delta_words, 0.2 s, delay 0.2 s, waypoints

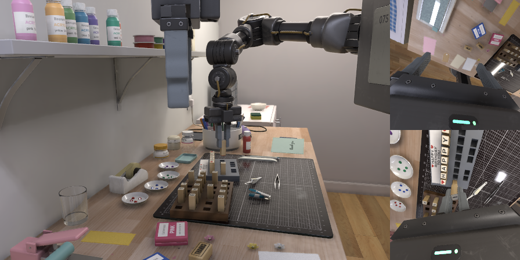R 85 267 1002, 0 100 -1, 95 0 31, 14. L -17 35 378, 0 100 0, 2 0 100, 110. Base. Camera 1106, 0 22 98, 100 2 0

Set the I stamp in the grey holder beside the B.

R down 8 away 10 cw 21 close 4 L right 0 B501500500
